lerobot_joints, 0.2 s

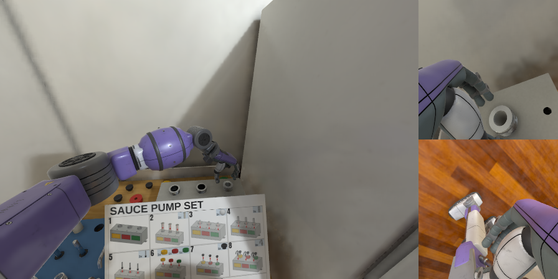R joints -11 29 -45 51 7 21 -152, -28 -214 491, 75 43 -50, -60 12 -79, 30, tips 15 25 124, 21 69 125, 4 69 126, -12 70 122. L joints 103 28 -78 74 87 -57 -16, 615 36 960, 0 1 -100, -53 85 0, 56, tips 15 -11 125, 23 -82 126, 6 -82 125, -10 -41 65. Torso joints 440. Base. Camera 173 17 1354, 88 17 -45, 20 -98 0
{"right_j1.pos": -10.9, "right_j2.pos": 29.3, "right_j3.pos": -45.4, "right_j4.pos": 51.4, "right_j5.pos": 7.3, "right_j6.pos": 21.5, "right_j7.pos": -151.5, "right_grip.pos": 31, "right_thumb_x.pos": 14.8, "right_thumb_y.pos": 24.8, "right_thumb_z.pos": 124.3, "right_index_x.pos": 21.0, "right_index_y.pos": 69.2, "right_index_z.pos": 125.1, "right_middle_x.pos": 4.0, "right_middle_y.pos": 69.4, "right_middle_z.pos": 125.8, "right_ring_x.pos": -12.5, "right_ring_y.pos": 70.0, "right_ring_z.pos": 121.7, "left_j1.pos": 102.6, "left_j2.pos": 27.9, "left_j3.pos": -78.2, "left_j4.pos": 73.8, "left_j5.pos": 87.1, "left_j6.pos": -56.8, "left_j7.pos": -16.0, "left_grip.pos": 58, "left_thumb_x.pos": 14.8, "left_thumb_y.pos": -11.3, "left_thumb_z.pos": 124.5, "left_index_x.pos": 23.4, "left_index_y.pos": -82.0, "left_index_z.pos": 125.6, "left_middle_x.pos": 6.0, "left_middle_y.pos": -82.2, "left_middle_z.pos": 125.3, "left_ring_x.pos": -10.0, "left_ring_y.pos": -40.7, "left_ring_z.pos": 64.7, "t1.pos": 440.0, "forward.pos": 0.0, "left.pos": 0.0, "turn_left.pos": 0.0}

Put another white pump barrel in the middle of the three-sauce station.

{"right_j1.pos": -11.0, "right_j2.pos": 29.3, "right_j3.pos": -45.4, "right_j4.pos": 51.5, "right_j5.pos": 7.3, "right_j6.pos": 21.4, "right_j7.pos": -151.5, "right_grip.pos": 31, "right_thumb_x.pos": 14.6, "right_thumb_y.pos": 24.5, "right_thumb_z.pos": 124.3, "right_index_x.pos": 21.0, "right_index_y.pos": 69.1, "right_index_z.pos": 124.8, "right_middle_x.pos": 4.0, "right_middle_y.pos": 69.4, "right_middle_z.pos": 125.8, "right_ring_x.pos": -12.5, "right_ring_y.pos": 70.3, "right_ring_z.pos": 121.8, "left_j1.pos": 102.6, "left_j2.pos": 36.2, "left_j3.pos": -77.5, "left_j4.pos": 83.1, "left_j5.pos": 84.7, "left_j6.pos": -57.3, "left_j7.pos": -9.3, "left_grip.pos": 59, "left_thumb_x.pos": 14.8, "left_thumb_y.pos": -11.7, "left_thumb_z.pos": 124.5, "left_index_x.pos": 23.4, "left_index_y.pos": -82.2, "left_index_z.pos": 125.6, "left_middle_x.pos": 6.0, "left_middle_y.pos": -82.5, "left_middle_z.pos": 125.3, "left_ring_x.pos": -10.1, "left_ring_y.pos": -40.6, "left_ring_z.pos": 65.9, "t1.pos": 440.0, "forward.pos": -0.2, "left.pos": 0.2, "turn_left.pos": 0.0}
